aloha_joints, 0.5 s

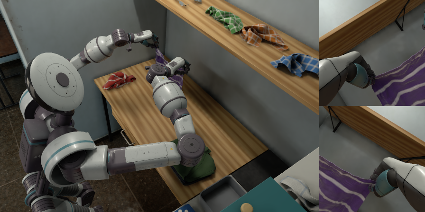R joints 114 29 -79 111 22 -79 76, 814 60 1269, 61 8 -79, 78 8 62, 0, tips 21 51 152, 29 67 154, 6 67 154. L joints 72 59 -23 112 46 -56 28, 814 366 1273, 62 -9 -78, -77 12 -63, 0, tips 18 -54 153, 30 -65 156, 6 -64 156. Torso joints 472. Base. Camera 16 -878 2212, 40 58 -71, 84 -54 2
[1.265, 1.035, -0.399, 1.949, 0.797, -0.973, 0.496, 0.00, 0.018, -0.054, 0.153, 0.030, -0.065, 0.156, 0.006, -0.064, 0.156, 1.997, 0.506, -1.373, 1.938, 0.384, -1.384, 1.333, 0.00, 0.021, 0.051, 0.152, 0.029, 0.067, 0.154, 0.006, 0.067, 0.154, 0.472, 0.000, 0.000, 0.000]

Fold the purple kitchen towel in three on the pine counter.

[1.144, 1.142, -0.367, 2.062, 0.820, -0.960, 0.573, 0.00, 0.026, -0.084, 0.139, 0.028, -0.041, 0.145, 0.007, -0.051, 0.149, 1.967, 0.522, -1.393, 2.050, 0.394, -1.471, 1.379, 0.00, 0.025, 0.077, 0.140, 0.029, 0.050, 0.146, 0.006, 0.060, 0.150, 0.471, 0.000, 0.000, 0.000]
